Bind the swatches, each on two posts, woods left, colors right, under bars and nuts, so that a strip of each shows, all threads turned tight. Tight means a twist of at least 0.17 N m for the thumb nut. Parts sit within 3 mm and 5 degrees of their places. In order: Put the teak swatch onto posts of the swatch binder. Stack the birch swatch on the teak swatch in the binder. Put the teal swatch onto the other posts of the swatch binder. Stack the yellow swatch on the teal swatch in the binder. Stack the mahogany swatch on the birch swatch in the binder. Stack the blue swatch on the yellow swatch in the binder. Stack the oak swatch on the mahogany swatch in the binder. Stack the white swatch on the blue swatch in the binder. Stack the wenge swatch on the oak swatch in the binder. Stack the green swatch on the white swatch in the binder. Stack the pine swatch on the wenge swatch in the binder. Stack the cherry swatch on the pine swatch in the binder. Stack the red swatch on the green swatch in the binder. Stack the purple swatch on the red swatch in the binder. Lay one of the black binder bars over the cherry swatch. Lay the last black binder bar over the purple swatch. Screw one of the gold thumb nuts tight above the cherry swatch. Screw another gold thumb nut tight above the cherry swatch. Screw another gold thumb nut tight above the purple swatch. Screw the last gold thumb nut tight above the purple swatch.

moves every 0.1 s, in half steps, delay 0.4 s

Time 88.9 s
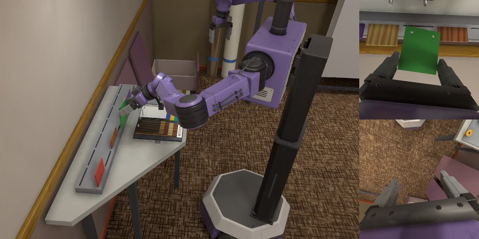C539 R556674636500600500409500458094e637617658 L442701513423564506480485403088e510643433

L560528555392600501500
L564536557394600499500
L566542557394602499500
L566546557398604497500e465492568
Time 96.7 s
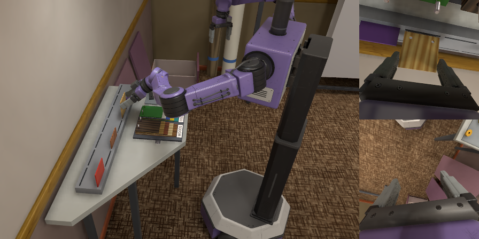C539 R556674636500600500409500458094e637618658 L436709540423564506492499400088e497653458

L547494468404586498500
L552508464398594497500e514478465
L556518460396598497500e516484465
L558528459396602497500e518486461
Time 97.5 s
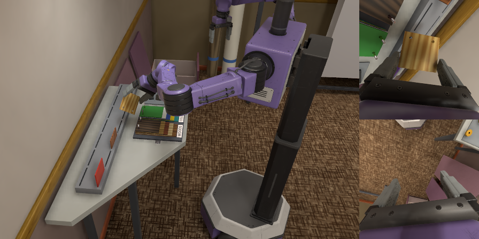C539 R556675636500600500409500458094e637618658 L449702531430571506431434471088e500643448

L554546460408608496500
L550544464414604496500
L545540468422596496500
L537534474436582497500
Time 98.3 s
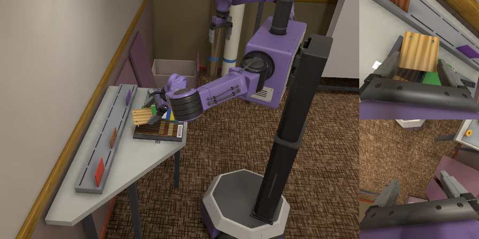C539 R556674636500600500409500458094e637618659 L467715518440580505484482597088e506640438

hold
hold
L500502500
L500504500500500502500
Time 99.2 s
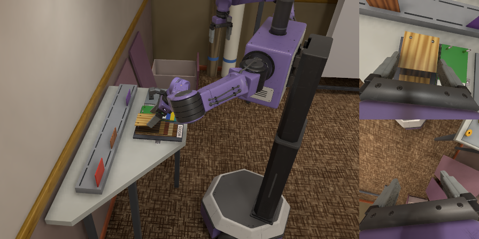C539 R556674636500600500409500458094e637618659 L470719516442581504507500600088e507641436

L502534500
L500524500
L500512500
hold
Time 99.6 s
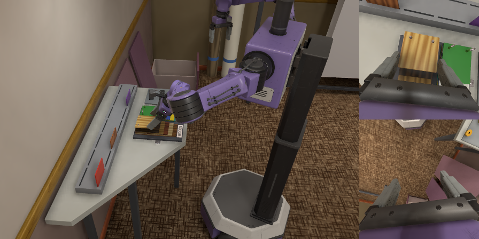C539 R556674636500600500409500458094e637618659 L470722516441581504507500600088e507642438

hold
hold
L500500500500500500510
hold
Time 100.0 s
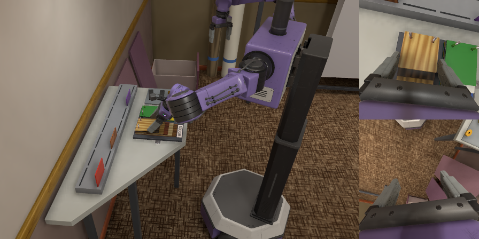C539 R556674636500600500409500458094e637618659 L470726516441581504507500600088e505643439

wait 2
L500494500
L500482500
L498472496506492500500
L492464492518476501500
L485464483534456502500
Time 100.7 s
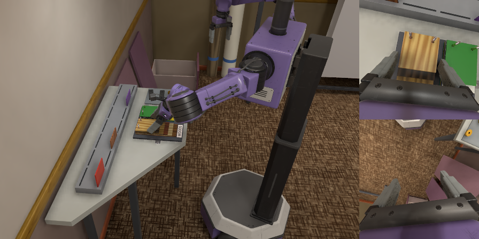C539 R556674636500600500409500458094e637618659 L470726516441581504507500600094e505643439

L475468475548438502500
L469474467562420501500
L464478462574408501500
L458480458584398502500
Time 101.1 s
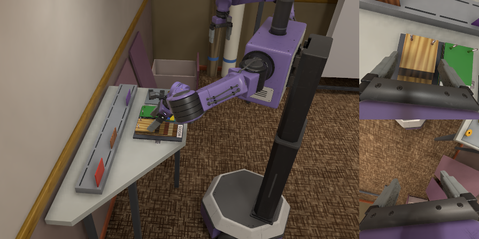C539 R556674636500600500409500458094e637618659 L470723515441581504503497600094e507642437

L454486454592394504500
L450488452596392504500
L448492450598392504500
L448494450600392503500
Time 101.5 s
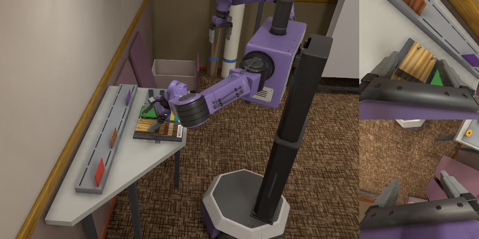C539 R556674636500600500409500458094e637618659 L465718511438578505463466586094e511641432

L448498450602394503500
L450500452604396503500
L452500456606400503500
L456502460604404503500
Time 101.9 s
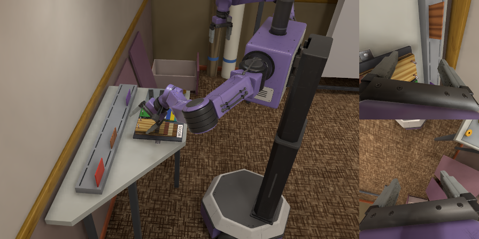C539 R556674636500600500409500458094e637618659 L457715503433574506429433522094e517642426

L460502464600412503500
L467504469588422502500
L473502473574436501500
L481502483554454502500
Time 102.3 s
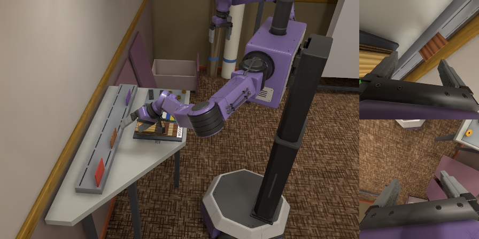C539 R556674636500600500409500458094e637618659 L449715495428569505442444441094e521642423

hold
L496500498512490501500
L500500500
hold
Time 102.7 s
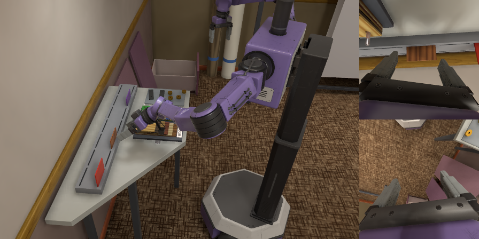C539 R556674636500600500409500458094e637618659 L443716489424565506482487403094e523642422

hold
L488510501
L476520505
L464528506
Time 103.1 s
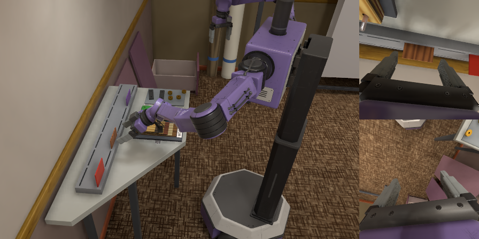C539 R556674636500600500409500458094e637618659 L441716488423563505493500400094e523642422

L462530504e475512523
L466528502502500500500
L474522503
L484514501
L492508502500500500488
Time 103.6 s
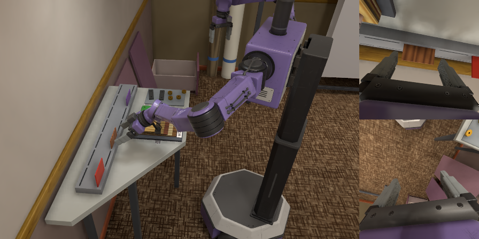C539 R556674636500600500409500458094e637618659 L438719488423563505493500400094e520643424

L496504500
hold
hold
L500498500500500500492
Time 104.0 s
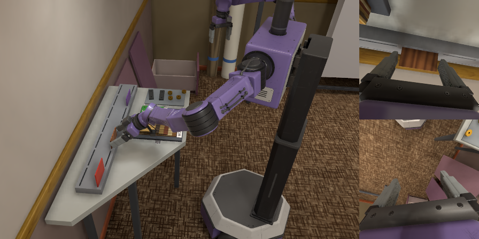C539 R556674636500600500409500458094e637618659 L433723489423563506493501400094e517645427

L500488500
L500472500
L500446500
L500428500496502500500
L506422504484512499500
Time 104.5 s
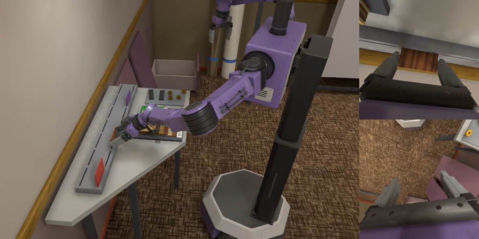C539 R556674636500600500409500458094e637618659 L433723489423563506493501400088e516645427

L512430511468526499500
L521444517448544500500
L529460523430560499500
L539476532416574498500
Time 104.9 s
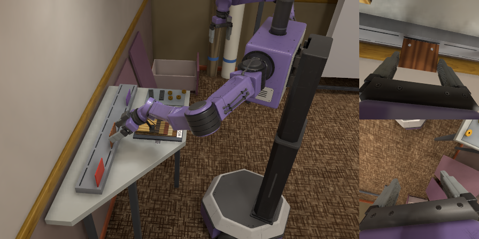C539 R556674636500600500409500458094e637618659 L433714489423564506492500400088e519643425

L544488538404586498500
L550502542398594497500
L554512544396600497500
L556520549396602497500
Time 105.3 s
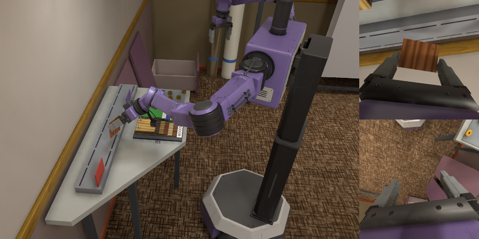C539 R556674636500600500409500458094e637618659 L436705492425566506467471410088e521641423

L558526549398604497500
L558530549400608497500e473504527
L560534549402608496500e471506529
L556536547404610496500
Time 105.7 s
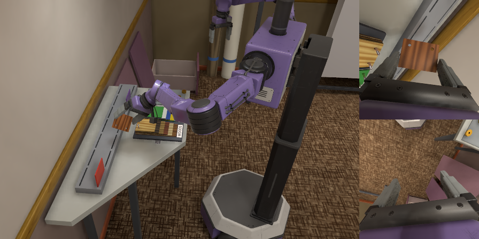C539 R556674636500600500409500458094e637618659 L445705499430571506431434469088e519640424

L554536544408608496500
L548534540414606496500
L544530536424598497500
L537526530436584497500
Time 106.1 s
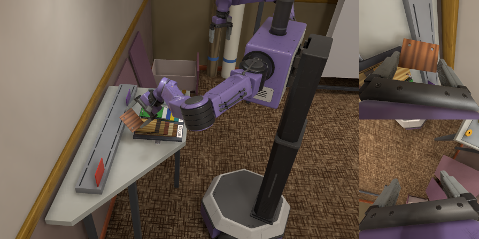C539 R556674636500600500409500458094e637618658 L454710507435576505436442551088e515641428

L527520521450568498500
L517514513468542499500
L508506506484522499500
L502502502
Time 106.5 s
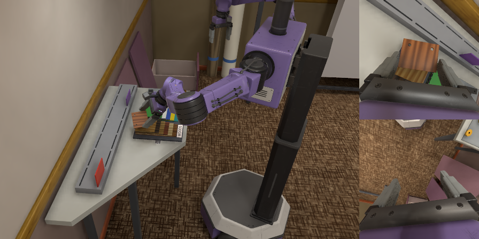C539 R556674636500600500409500458094e637618659 L462716514440580505482481597088e509641434

hold
hold
L500502500
L500504500500498498500
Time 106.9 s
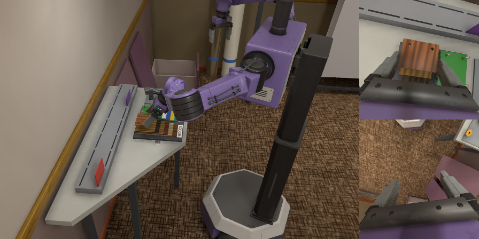C539 R556674636500600500409500458094e637618659 L465718516442581505507499600088e507640437

L500508500
L502514500
L502520500e498514506
L502526500
L500528498
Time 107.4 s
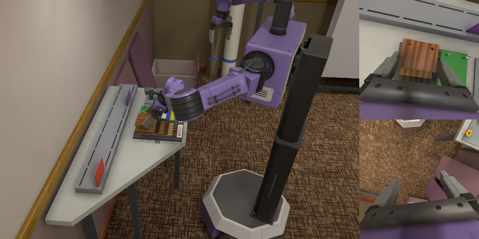C539 R556674636500600500409500458094e637618659 L465719516443582505507499600088e507640437

L500526500
L500520498
hold
hold
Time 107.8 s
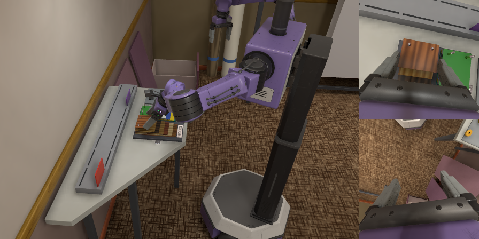C539 R556675636500600500409500458094e637618658 L465722516443582504506499600088e506641438

hold
hold
hold
hold
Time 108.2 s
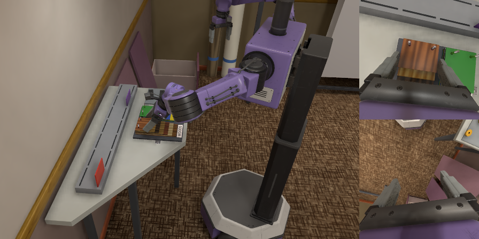C539 R556674636500600500409500458094e637618658 L465725516443582504506499600088e505643439

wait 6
L500500500500500500510
hold
hold
hold
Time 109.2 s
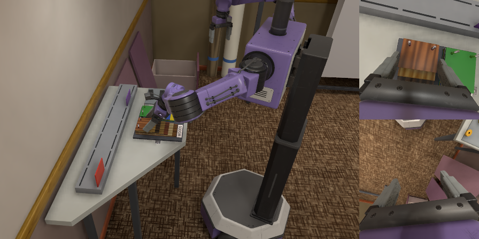C539 R556674636500600500409500458094e637618658 L465725516443582504506499600088e505643439

L500494500
L500482500
L496472492506492500500
L491466478516478501500
L484466457532456501500
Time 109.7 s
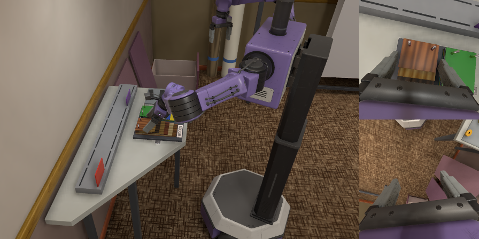C539 R556674636500600500409500458094e637618658 L465725516443582504506499600094e505643439

L477468437548436502500
L470470417562418503500
L465474398574404503500
L459478384582396504500
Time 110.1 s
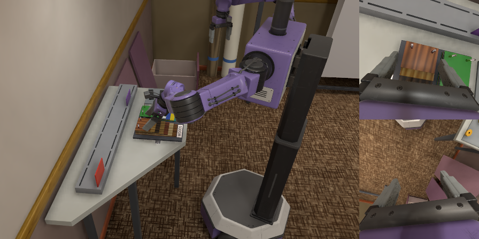C539 R556675636500600500409500458094e637618658 L465721514442582504500494600094e507641437

L456482372588392504500
L452484364594390504500
L450486360596390506500e605500445
L450488358600392506500
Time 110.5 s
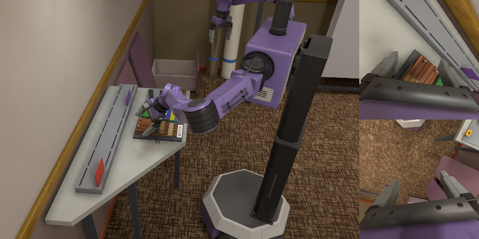C539 R556674636500600500409500458094e637618658 L460716500439579505455460580094e517641426

L450490358600394504500
L452490362602398505500
L454492368604400505500
L457494378602406505500
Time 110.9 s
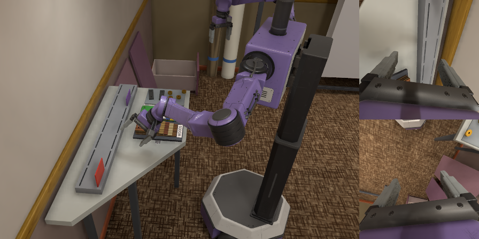C539 R556674636500600500409500458094e637618658 L452713478433574505427433509094e535642414

L461496388596412502500
L466496406586424502500
L473496423572438501500
L482496447552456502500
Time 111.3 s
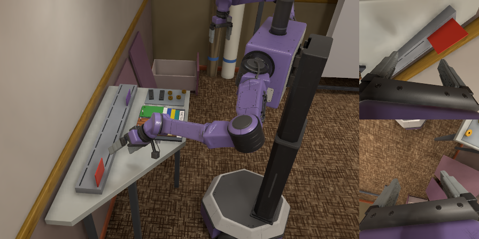C539 R556674636500600500409500458094e637618659 L444712455427568506448450431094e549644410

L491498470528476501500
hold
L498500498502498500500
hold
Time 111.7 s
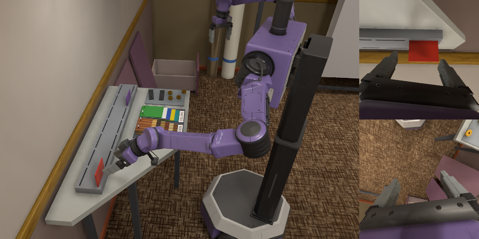C539 R556674636500600500409500458094e637618659 L438711439424564506486492401094e555649409

hold
L488510503500500502500
L476520505500500504500
L466528506
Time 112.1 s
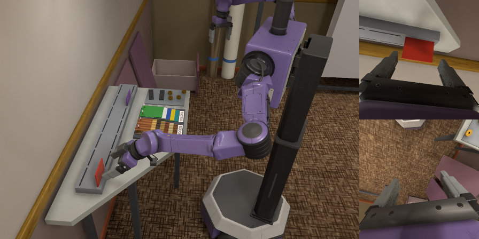C539 R556674636500600500409500458094e637618659 L438711436423564506493500400094e556650410

L462530506502500504500
L466526504
L474522505
L482512503
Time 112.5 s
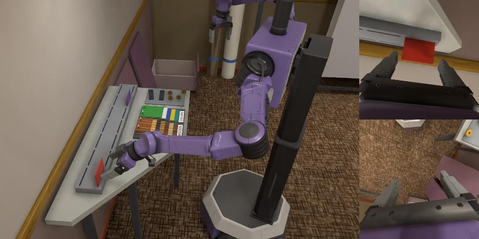C539 R556674636500600500409500458094e637618659 L435713437422563506493500400094e554650410

L490508502500500500488
hold
hold
hold
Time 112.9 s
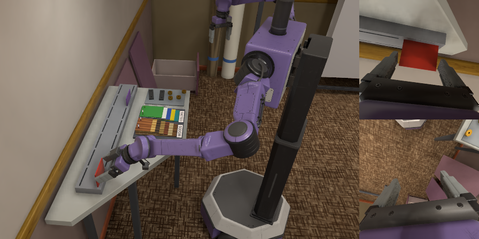C539 R556674636500600500409500458094e637618659 L430718438421561506493501400094e547651411

L500498500
L500488500500500500492
L502470500
L502446500
L504428502496502500500
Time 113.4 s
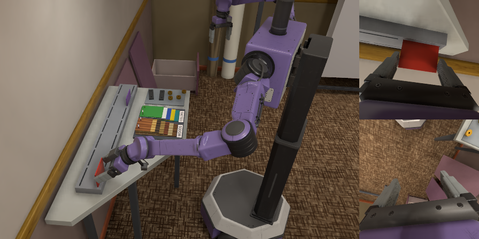C539 R556674636500600500409500458094e637618659 L429718438421561506493501400088e545651412

L511426523484512499500
L520432549468526499500
L532450584448542500500
L543464612432558501500
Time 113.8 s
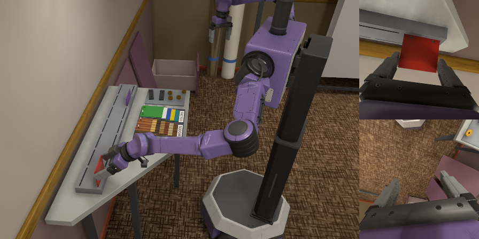C539 R556674636500600500409500458094e637618659 L429713438421561506493501400088e547650411

L554482639416572500500
L561494655406584500500
L565508667400592499500
L568518673396596499500
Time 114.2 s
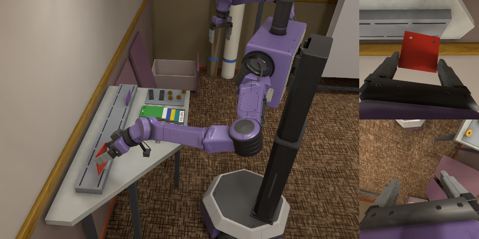C539 R556674636500600500409500458094e637618659 L432702446423563506477481404088e550648410

L568524675396600499500
L570530675396602499500
L570534675398604499500
L572536675400606499500e359480614
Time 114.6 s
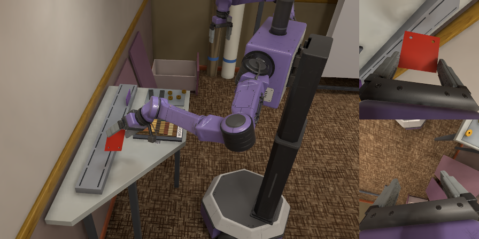C539 R556674636500600500409500458094e637618659 L442701472426567507439439449088e543645412

L570538671402606498500e364484634
L571538665406606498500e381486653
L567538655412602496500e399486660
L564538641420596496500
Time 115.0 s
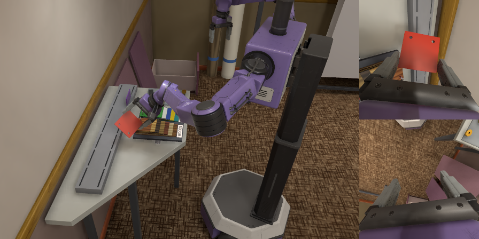C539 R556674636500600500409500458094e637618659 L454706502431572507433433531088e523640421

L555534617432584495500
L544528590446568496500
L528518553466542496500
L513508525
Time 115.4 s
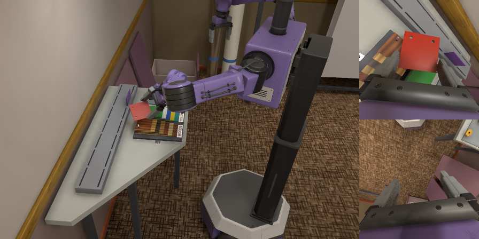C539 R556674636500600500409500458094e637618659 L465713529437578506471469591088e501637445

hold
hold
hold
hold
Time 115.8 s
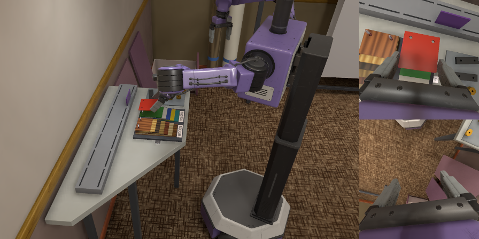C539 R556675636500600500409500458094e637617659 L471718543441581504506499600088e494635466

L502502498500500498500
L502506496498500496500
L502512496
L500518498
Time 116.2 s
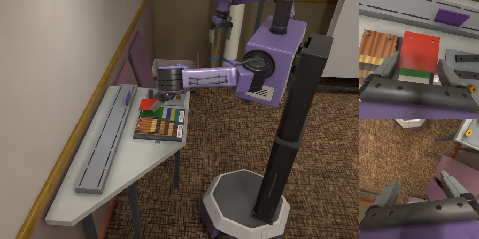C539 R556674636500600500409500458094e637617659 L471718544442581504507499600088e494635467

L502524500
L502530500
L500534500
L500534500
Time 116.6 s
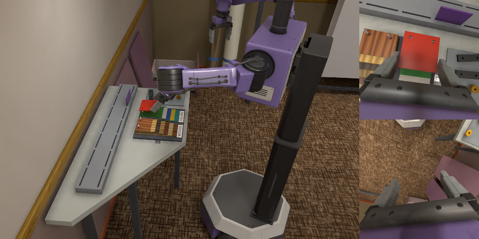C539 R556674636500600500409500458094e637617659 L472719543443582504507500600088e494635467

L500526500
hold
hold
hold
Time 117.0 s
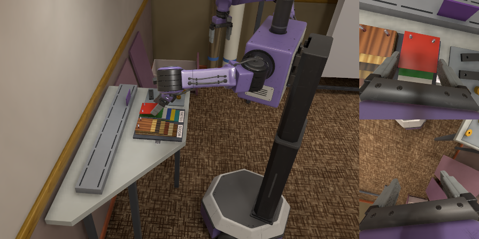C539 R556674636500600500409500458094e637617659 L472724543443582504507500600088e493637469

L500500498500500500510
hold
hold
hold
L500496500
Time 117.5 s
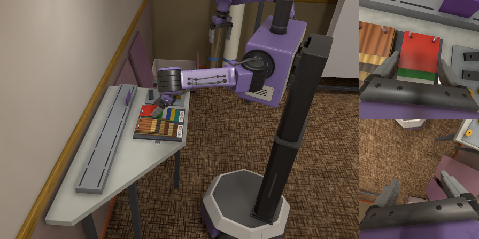C539 R556674636500600500409500458094e637617659 L472726543443582504507500600088e493638470

L500488500
L500476502502498500500e500492490
L496468504512484501500e503494488
L490464508524468501500e503498488
L483466513540444502500e500502494
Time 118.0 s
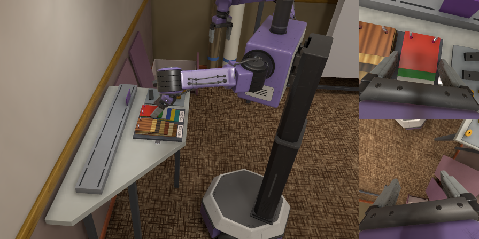C539 R556674636500600500409500458094e637617659 L472726543443582504507500600094e493638470

L477470519556426503500e500506498
L471474525570408503500e500518508
L467476529580398504500e499522512
L463480532586392504500e499528518
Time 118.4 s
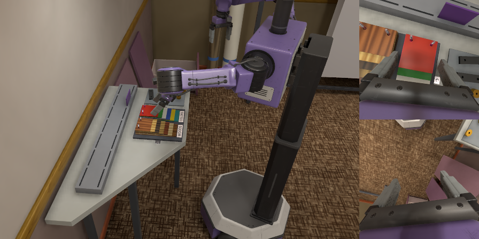C539 R556674636500600500409500458094e637617659 L471722544442582504499494600094e493637468

L458484534592390504500e499530522
L456490536596390504500e499530522
L456492538598390504500e501538524
L456496538602392505500
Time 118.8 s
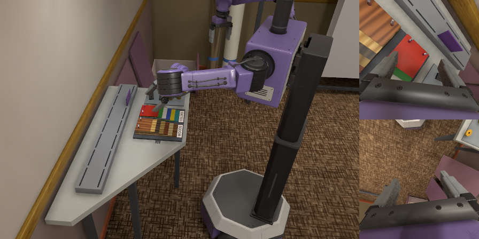C539 R556674636500600500409500458094e637617659 L467717547439579504455461580094e493639469

L456498538602394505500
L458502536604398507500e505542524
L460502534604402507500e507546526
L465504532600410504500e509548520
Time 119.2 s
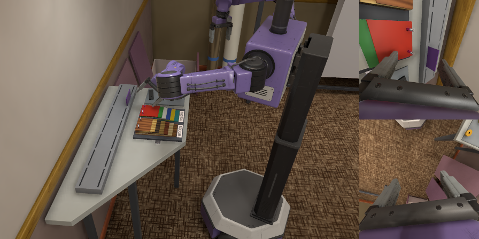C539 R556675636500600500409500458094e637617659 L460715553434575505426433509094e493645472

L469504529594418504500e511546519
L475504523580432504500
L481504517564446503500
L487502511542466502500
